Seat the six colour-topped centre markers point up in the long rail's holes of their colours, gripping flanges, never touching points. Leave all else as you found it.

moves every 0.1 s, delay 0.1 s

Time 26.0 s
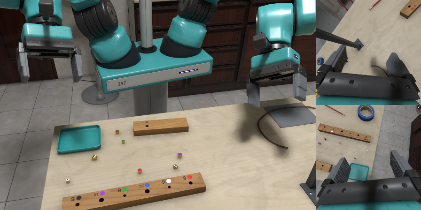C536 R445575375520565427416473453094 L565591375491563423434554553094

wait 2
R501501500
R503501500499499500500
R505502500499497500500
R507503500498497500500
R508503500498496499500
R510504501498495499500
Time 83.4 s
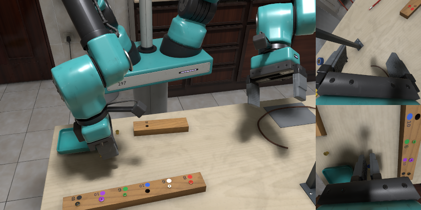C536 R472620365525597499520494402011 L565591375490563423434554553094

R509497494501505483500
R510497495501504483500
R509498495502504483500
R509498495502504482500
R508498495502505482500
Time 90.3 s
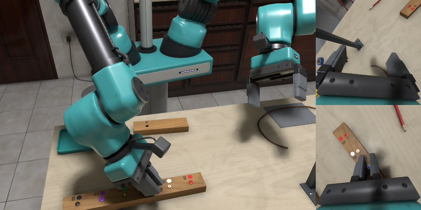C536 R497622341555582483470500405011 L565591375491563423434554553094

hold
R500500500500500500510
hold
hold
hold
R500493501
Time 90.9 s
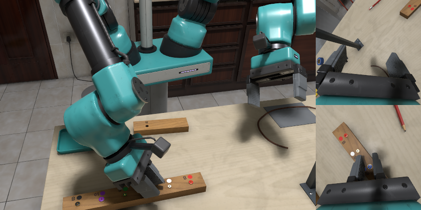C536 R497622341555582483470500405021 L565591375491563423434554553094

R499482502
R497473508500500500514
R495471518
R492471526500500500529
R490472532
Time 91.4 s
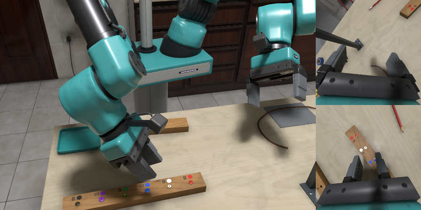C536 R495610347555582483470500405037 L565591375490563423434554553094

R489472534500500500528
R490472534
R492479526
R496491512
hold
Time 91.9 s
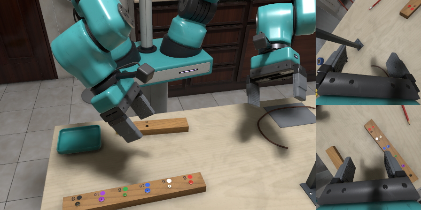C536 R490597363555582482470500405069 L565591375490563423434554553094

R501500500
hold
hold
hold
hold
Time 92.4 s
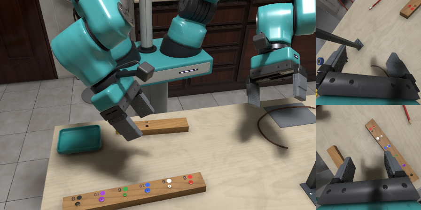C536 R490597363555582483470500405069 L565591375491563423434554553094

hold
hold
hold
hold
hold
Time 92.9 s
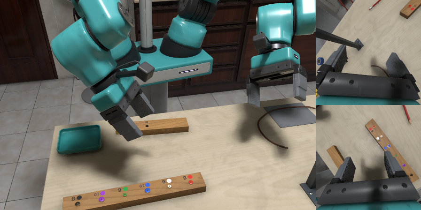C536 R490597363555582483470500405069 L565591375491563423434554553094

done
